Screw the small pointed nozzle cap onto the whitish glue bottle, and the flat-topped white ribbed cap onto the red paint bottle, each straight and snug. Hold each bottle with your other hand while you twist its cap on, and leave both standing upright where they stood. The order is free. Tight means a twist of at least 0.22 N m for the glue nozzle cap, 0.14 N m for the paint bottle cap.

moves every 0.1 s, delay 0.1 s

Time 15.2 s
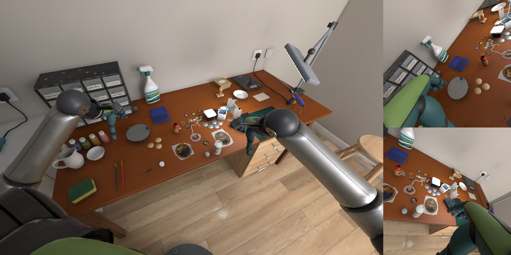C547 R551617340500600501504499600096t515488623i521606624m504606625r487607622l472604602e606598256 L427613355500600501495501400096t515512623i521394624m504394625r487393622l472396602e380607271

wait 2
Li501500500r500511501l500502501
Li502500500m501500500r500542494l502524507
Lm502500500r502563467l506554496
Lr503549448l507560467
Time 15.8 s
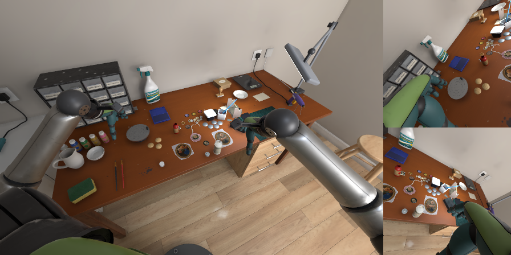C547 R551617340500600501504499600096t515488623i521606624m504606625r487607622l472604602e606598256 L427613355500600501495501400096t515512623i523395624m505394625r487425619l473413608e380607271

Li501500500l504536455
Ll501509467
Lr500500496l500499486
Lr500499495l501500495
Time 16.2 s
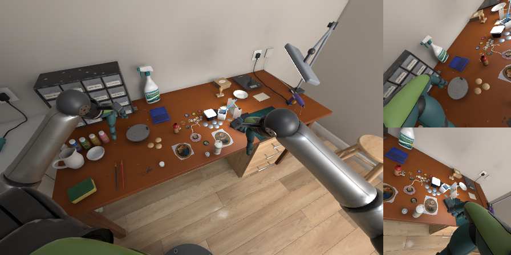C547 R551617340500600501504499600096t515488623i521606624m504606625r487607622l472604602e606598256 L427613355500600501495501400096t515512623i524395624m506394625r490461571l478462565e380607271

Ll501499497
Ri501500500r500489501l500498501 Lr500500498
Ri502500500m501500500r500458494l502476507 Lr500500499
Rm502500500r502437467l506446496
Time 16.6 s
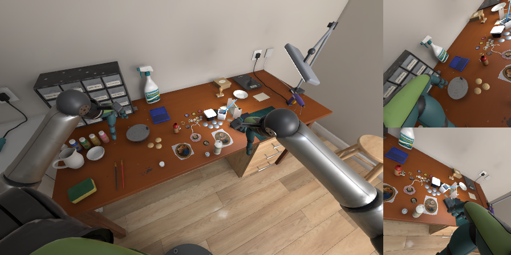C547 R551617340500600501504499600096t515488623i522605624m504606625r487598623l472602604e606598256 L427613355500600501495501400096t515512623i524395624m506394625r490460567l479461560e380607271

Rm502500500r503452448l507440467
Ri501500500l505464455
Rl501491467
Rl500501486
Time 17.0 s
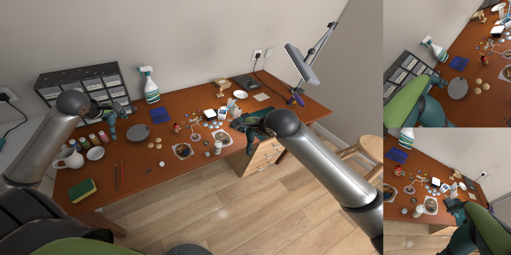C547 R551617340500600501504499600096t515488623i523605624m506606625r490540572l479537569e606598256 L427613355500600501495501400096t515512623i524395624m506394625r490460566l479461560e380607271

Ri500498501r500500495l500501495 Li500502501
R501505503501501505500t500506501i500491501m500494500l500501497 L507504501t500494501i500509501m500506500
R501513507503504514500t500511501i500486501m500488500 L519511501t500489501i500514501m500512500
R502523511506506523500t500512501i500488500m500488500 L534518502499500500500t500489501i500512500m500512500
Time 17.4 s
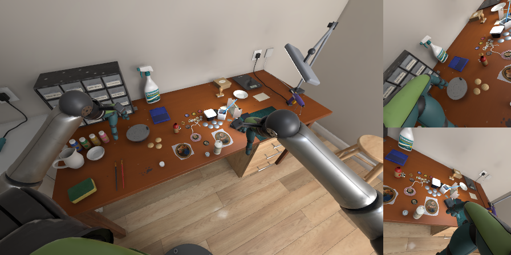C547 R551618341494600502505499600094t515492624i524598626m506602625r490540566l478539560e606599255 L429615356500600501495501400094t515508624i524402626m506398625r490460566l479461560e381607271

R503532515508508531500t500512500i500490500m500488500 L545525503499499500500t500488500i500510500m500512500
R503537517509510536500t500511500i500496500m500489500 L551529504t500488500i500511500m500512500
R502538517509510538500t500506500i500496500m500495500 L553530503500499500500t500488500i500511500m500512500
R501540518509510539500t500501500i500501500m501500500 L554531503500499500500t500488500i500511500m500512500
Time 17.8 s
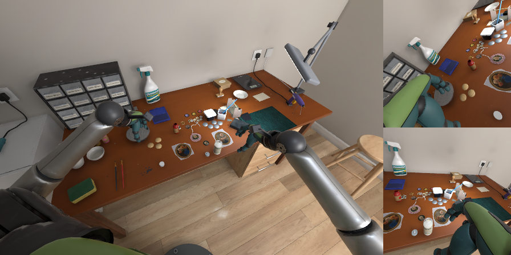C547 R550629347456589513517494598067t515505624i524587626m506588625r490540566l478539560e604613242 L446624357500600500496500400066t515495624i524415626m506412625r490460566l479461560e385609280

R500539518509510537500t500511500i500495500m500495500r500500499l501500499 L553530503500499500500t500489500i500505500m501510500
R499537516509510534500t500502500i500498500m500497500r500501500l501500500 L550527503t500497500i500505500m501505500
R500534514508509529500t500510499i500495499m500494499r500500499l500500499e470521494 L545523502t500498500m500503500
R499532513506508525500t500496500i500501500m500501500r500500501l500500501 L541521502500499500500
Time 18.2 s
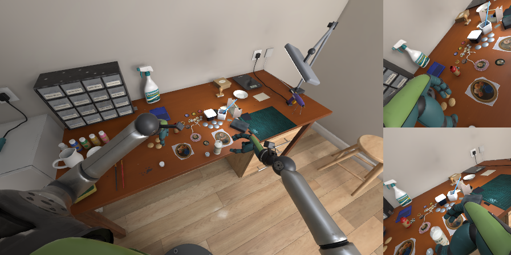C547 R548646356417546533536496593056t515513624i524584626m506583625r490540566l479539559e594625233 L471638358500600500498500400042t515483624i524426626m507425625r490460566l479461560e401619289

R494530511504506517500 L542522503t501488498i500506498m500506498r500500498l500500499
R490529508502503508500 L549525503t500498500i500500499m500501500r500499500l500501500
R492520505 L555527503501499499500i500498500r500500501
R497508502500501500500 L555527503501498500500m500497501r500500501l500500501
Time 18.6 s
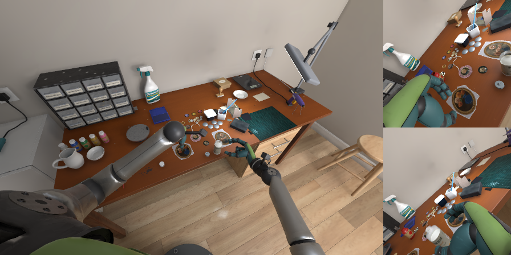C547 R545658361412526540542500591060t515510624i524584626m506584625r490540567l479539560e578632235 L492648359500600499499499400033t515477624i524429625m506429625r490460565l479461559e419627292

L554528503
L551528503
L542528502
L529524501
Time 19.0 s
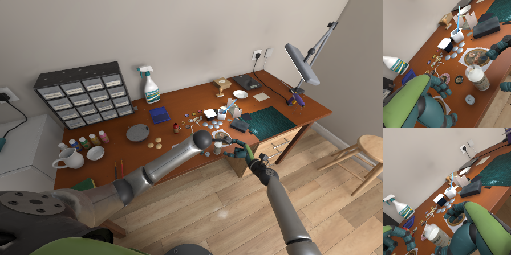C547 R545659361413526541543500591060t515509624i524584626m506584625r490540567l479539560e576633236 L515660361499600500501500400038t515480624i524427625m506426625r490460566l479461560e440632294

R499499500 L514515500500499499500
hold
hold
hold
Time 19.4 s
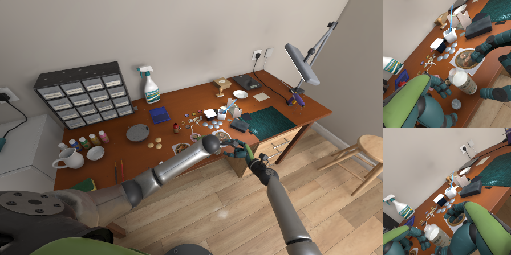C547 R545659361413526541543500590060t515509624i524584626m506584625r490540567l479539560e576633236 L521666361500600500502500400038t515480624i524427625m506426625r490460566l479461560e447632293

R494502503 L501508502
R489504506 L503515504
R485505508 L502518503
R485505508 L501516501
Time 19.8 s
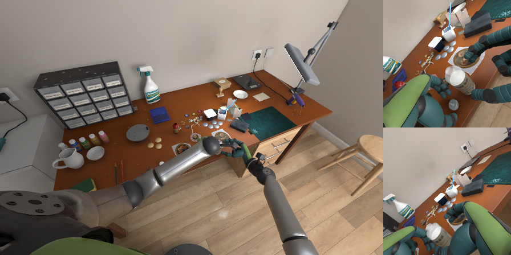C547 R542660363413526541543500591060t515509624i524584626m506584625r490540567l479539560e574633237 L521670362500600500502500400038t515480624i524427625m506426625r490460566l479461560e448633293

R485505507 L500510500
R487504506 L500503500
R492503504
Lt500499500
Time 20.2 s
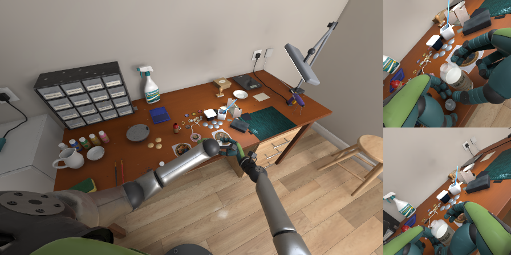C547 R536662365412526541542500591060t515509624i524584626m506584625r490540567l479539560e569633241 L521673363500600500502500400038t515480624i523428625m506427625r490460566l479461560e448633292

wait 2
Rt500503500i500498500m500497500 L500501499t500496500i500501501m500502501
Rt500509500i500492500m500491500 L500500499t500491500i500507500m500508500
Rt500512500i500489500m500488500 Lt500494500i500506500m500506500
Rt500511500i500488500m500488500 Lt501484496i499508498m500508497r500500498l500500498
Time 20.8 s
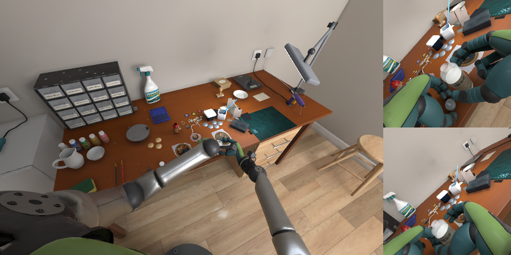C547 R536662366413526541543500591053t515513625i524581626m506581625r490540567l479539560e568632241 L521673362500600500502500400032t515476624i523429626m506430626r490460566l479461560e448633292

Rt500510500i500494500m500495500 Lt503470488i498515495m499514494r500500497
Rt500503500i500494500m500495500 L500500500t505463482i498519493m499518492r500500497l501500497
Rt500506499i500495499m500496499r500500499l500500499 Lt504467484r500500497
Rt502522493i499487496m499488495r500500497l500500497 Li498519494m500518493r500500497l501499497
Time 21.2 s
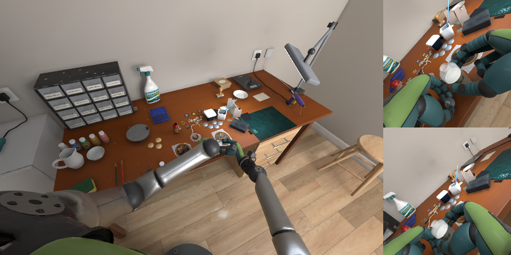C547 R536662366413526541543500591034t515522625i524572626m506571626r490540567l479539560e568632241 L521673362500600500502500400015t516465622i523435624m505436624r490460564l479461558e448633292

Rt504537486i498481494m499483493 Lm500518492r500500497
Rt504538485i497481494m499483493r500500497l501500497 Lr500500497l500500498
Rt504540483i497478493m499480492r500500497 Lt503470486i496516494m499516492r500500497l500500498
Rr500500497l501501498 Lt503473488i496514494m499515493l500500498
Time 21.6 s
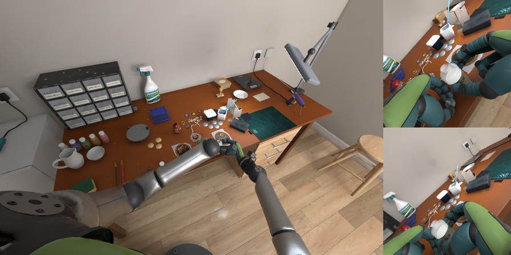C547 R536662366413526541543500591030t515524624i524570625m506569625r490540563l479539557e568632241 L521672362500600500502500400014t516466623i525437625m506436624r490460560l479460555e448633292

Rt504536486i498480494m500482493r500500497l500500498 L500500500t502477490i497512495m499513494r500499498l500499498
R500501500t503532488i498482495m501484494r500500497l500500498 L500492500t502478491i498512496m500512495
Rt503527491i498484496m500487496l500500498 L500481500t502477491i499513496l500499499e498496507
Rt502523493i499487497m500489497r500501497l500501498 L501469501t502475489i498514495m500513494r499499499l500499499
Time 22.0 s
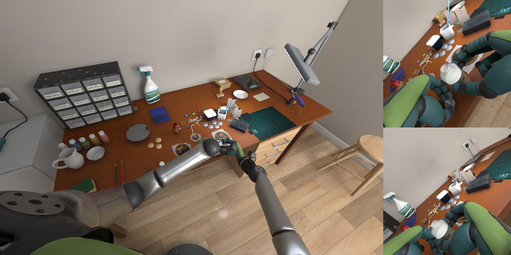C547 R536662366413526541543500591030t515524624i523570625m506568625r490540560l479540555e568632241 L521672362500600500502500400015t516466623i523436624m505436624r491459557l479460552e448633292

Rt501519494i499489497m500491497l500501498 L502459502
R500501500t501516496i499490498m500492498 L504449502500498500500
Rt501517496m499491497r499501499l500501499 L506445503500496500500r500498499
Rt502525493i498486497m499488496 L513456505500489501500
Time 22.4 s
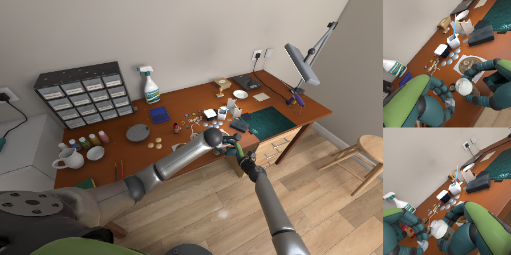C547 R536662366413526541543500590031t515523624i524570626m507569625r491541557l479541552e568632241 L522654363500600500503500400015t516466623i523436625m505436624r490459556l478458551e450630297

Rt502529491i498485496m499487495r499502499 L521472508499481501500
Rt502530490i498484495m500486494 L525489509499476500500t502474489i498515495m500514494e547484510
Rm500486495 L525500509500476500500
Rt502529491i498485496 L517511506501485501500
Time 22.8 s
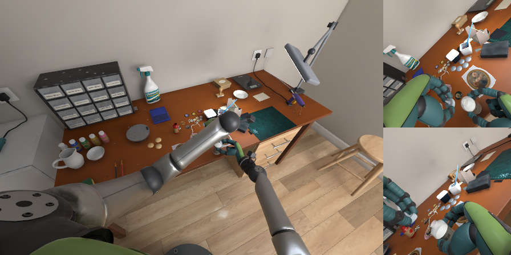C547 R536662366413526541543500590031t515523624i524569626m506568625r490542556l478542551e568632241 L530640365501600500529499404015t516466623i523436625m505436624r490457556l478458551e467624303

L509516503500493501500
L502511501500498500500
Rt502526492i498486496m499488496 L501503500
Rt502525493i498487497m499489496 Lt502475490i498514495m500513494
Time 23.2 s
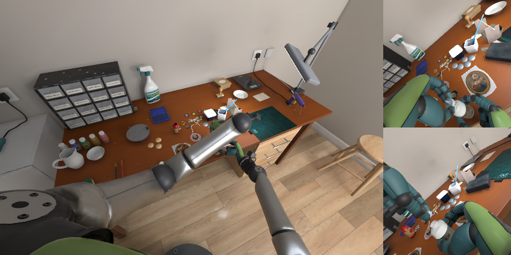C547 R536662366413526541543500590031t515523624i524569626m507568625r490543556l478542551e568632241 L535645367500600500542500409015t516466623i523436625m505436624r490457556l478458551e474622302

Rt502524493
Rt501523494i499488497 L500501500501500500500
Rm499490497 L500504497504500500500
Rt501522494 L499507495507500499500t501476490
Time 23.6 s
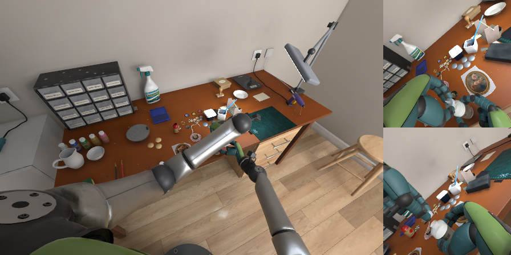C547 R536662366413526541543500591031t515523624i524570626m507568625r490543556l478542551e568632241 L535645367500600500542500409015t516466623i523436625m505436624r490457556l478458551e474622302

L499508496506500499500
L499508499
Rt501523493 L500507501
L500507500
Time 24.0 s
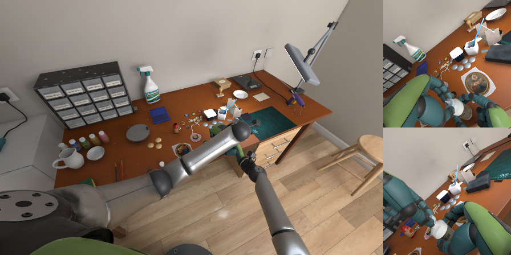C547 R536662366413526541543500591031t515523624i524569626m506568625r490543556l478542551e568632241 L535648366501600508542507410015t515466623i523436625m505436624r490457556l478458551e472625299

Rt502524493i498487496m500489496 L500505500
Rt502526492i498486496m500488495 L500504500
L500503500
Rt502528491i498485496m499487495
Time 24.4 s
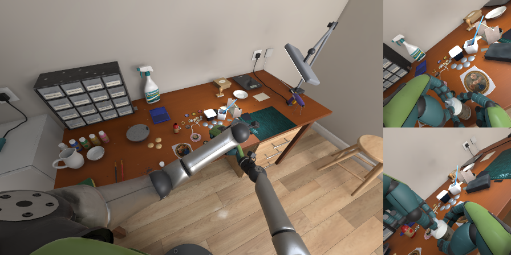C547 R536662366413526541543500590031t515523624i524570626m507568625r490543556l478542551e568632241 L535650366501600508542507410015t515466623i523437625m505436624r490457556l478458551e472626299

hold
Rt502529491
Rt502528491 L500502500499502500500
Rt502527492 L499502500499510500500
Rt502526492i498486496m500488496 L499502500500521500500
Rt501525492 L499502501500533500500e460503509
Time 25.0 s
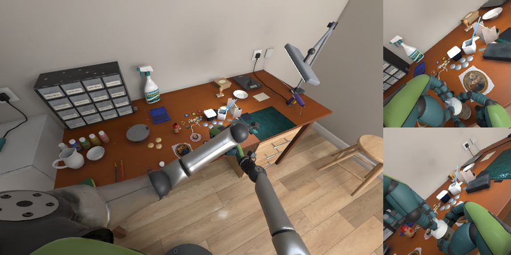C547 R536662366413526541543500590031t515523624i524569626m506568625r490543556l478542551e568632241 L535650366502600507539506408015t515466623i523436625m505436624r490457556l478458551e470626299

Rm500489496 L498502501500542500500e449498516
R499501500t501525493 L497502501500548499500e446493516
Rt501524493 L498502501499549499500e451489516
L498502502499548499500e458483518
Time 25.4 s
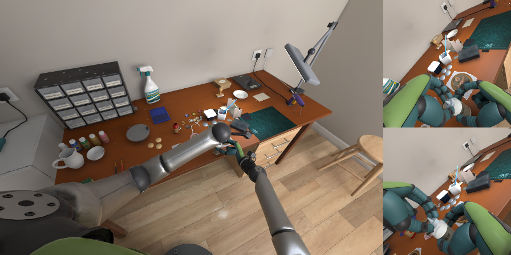C547 R536662366413526541543500590031t515523624i523570626m507569625r490543556l478542551e568632242 L535651366505600506478506403015t515466623i523437624m505436624r490457556l478458551e451625304

L498502502499548499500
L498501502500548499500
L499501503500547498500
L499501503499546498500
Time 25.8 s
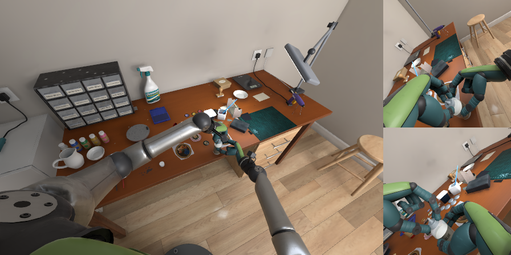C547 R536662366413526541543500590031t515523624i523570626m507569625r490543556l478542551e568632241 L534651366506600501419505441015t515467623i523437624m505437624r490457556l478458551e436617313

L499501503499545499500
L500501503499546499500
L501501503499548499500
L502501502500547499500
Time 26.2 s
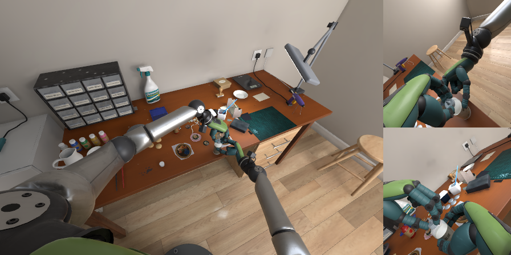C547 R536662366413526541543500590031t516523624i523570626m507569625r490543556l478542551e568632241 L534651367505600495400505507015t515466623i523437624m505437624r490457556l478458551e442607322

L502501502500547499500
L502501501499540499500
L502501500499530499500
Rt501525492m499488495 L501500500500516500500
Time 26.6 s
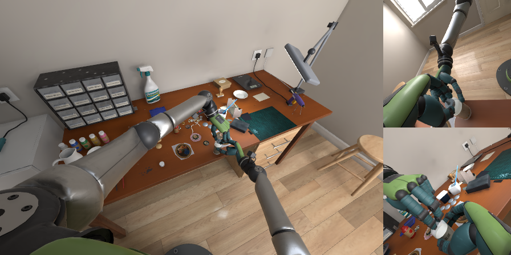C547 R536662366413526541543500590031t516523624i523570626m507569625r490543556l478542551e568632241 L534651368502600493426506567015t515466623i523437624m505437624r490457556l478458551e464596328

hold
hold
Rt501527492i499484496m499487496 L501501500500501500500
Rt501528491m499486495
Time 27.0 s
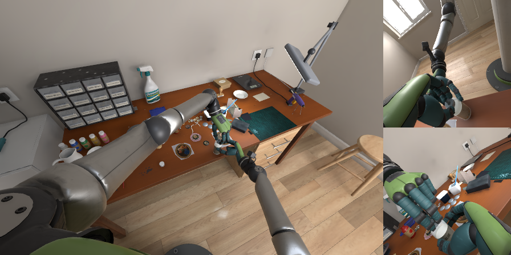C547 R536662366413526541543500590031t516523624i523570626m507569625r490543556l478542551e568632241 L534651368501600493436506576015t515466623i523437624m505437624r490457556l478458551e471592328

hold
Rt501526492i498485496m499487496 Lt500480492i499511496m500510496
L500500500500498500500t500492498i500504499m500504499
Rt500525493m500488496 L500500500500496500500t500501500i500499500m500499500
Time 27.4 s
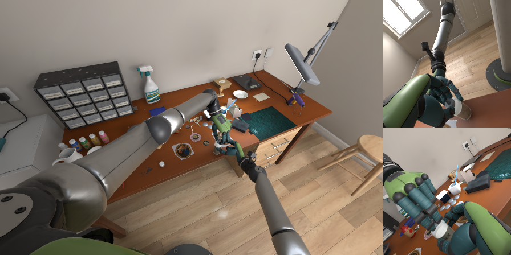C547 R536662366413526541543500590031t516524624i525570626m506569625r490543556l478542551e568632241 L534651368500600493436506577015t515466623i523437624m505437624r490457556l478458551e471592328

Rt500524493i498486496 Lt500501500
Lt500501500i499498500m500498500
Rt500523494 Lt500502500i499498500m500498500
Lt500505500i500496500m500496500r500501501l500500501
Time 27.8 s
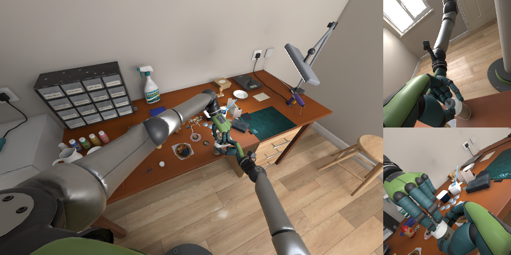C547 R536662366413526541543500590031t515523624i524570626m507569625r490543556l478542551e568632241 L534651368501600493434506575019t516469623i523434625m505435624r490457556l478458551e469593328

Lt499508500i500495500r500502504
Lt499506501i501497501m501498501l501502505
Li501500501m501499501r500501506l500501503
Rt501524493i498488497m499489496 Lr500501505l501502504
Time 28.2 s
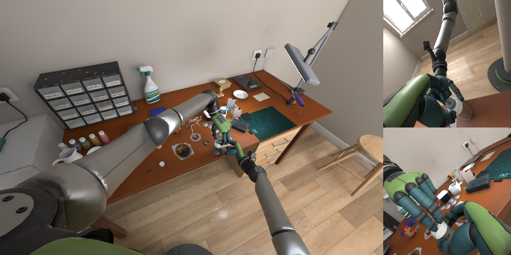C547 R536662366413526541543500591031t515523625i524569625m507568625r490543556l478542551e568632241 L534651368501600493434506575031t515476624i523429625m506431625r490459559l478459553e469593328

L500500500500499500500m500499500r500501504l501502503
L500501499504491501500r500500502l501501503
Rt501526492i498486496 L498502498507481502500r500500502e455520498
Rm499488495 L497501498505466502500
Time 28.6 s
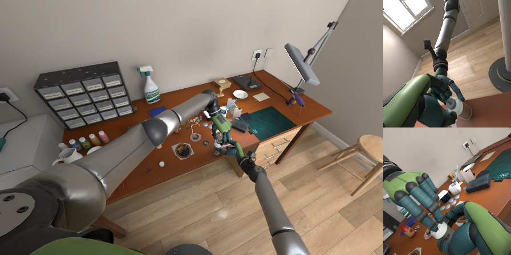C547 R536662366413526541542500591031t515523624i524569625m507568625r490543556l478542551e568632241 L534651368501600494432505573032t515477624i524430626m506430625r490460564l479462557e465595328

L499500499502453501500l500500501
L499500499501449500500
Rt501528491i498485496m499487495 L500500499500450499500i500499500e464520484
L500500500500452499500e475519484
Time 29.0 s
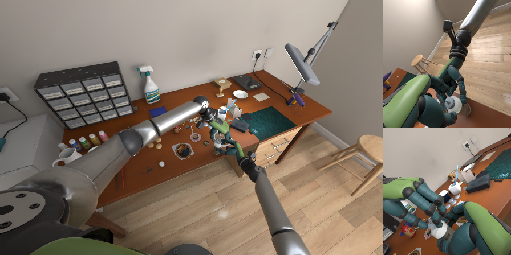C547 R536662366413526541542500591031t515523624i524569625m506568625r490543556l478542551e568632241 L533651367499600500401499516032t515477624i524430626m506430625r490460566l479461559e443605324

L500500500501453500500e486517485
L500501500501453501500
L501501499500450500500
Rt501527492m500488496 L501500500500448500500
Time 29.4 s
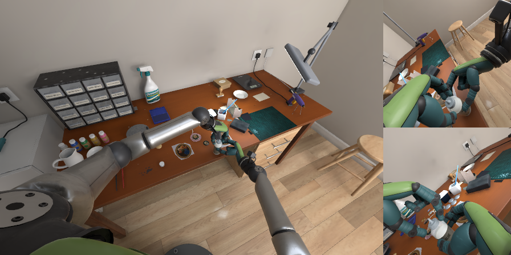C547 R536662366413526541542500591031t515523624i523569625m506568625r490543556l478542551e568632241 L533652366500600500415499447033t515477624i524429626m506430625r490460566l479461559e437612317

L501500500501447501500
Rt501526492i499486496 L501500500501450502500
L501500500500461502500
Rt501524493i499487497m499489496 L500501500500473502500
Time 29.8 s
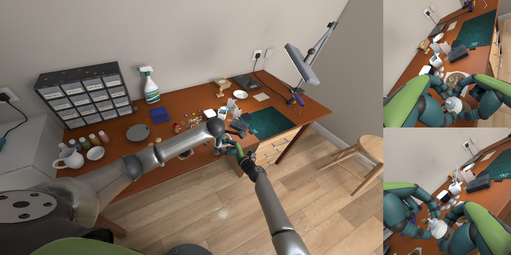C547 R536662366413526541542500591031t515523624i524569625m506568625r490543556l478542551e568632241 L534651367501600500476500403033t515477624i524429626m506430625r490460566l479461559e449621310

L500501500500487502500
hold
Rt501523493
Rt501522494i498488497
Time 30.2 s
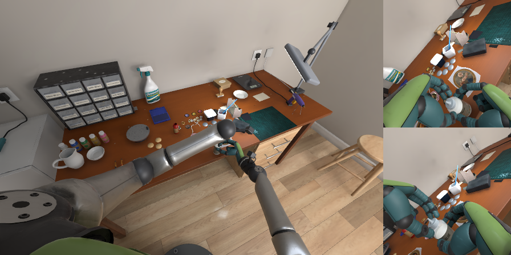C547 R536662366413526541542500591031t515523624i524570626m506568625r490543556l478542551e568632241 L534651366500600500501500400033t515477624i524429626m506430625r490460566l479461559e456622308

Lt500495500i500506500m500504500
Rt501523493i498487496m500489496 L501501500t500494500i500507500m500505500
Lt500495500i500507500m500505500
Rt501525493 L501501500t500495500i500505500m500505500
Rt501529491i498485496m499487495 Lt500496500i500503499m500505500
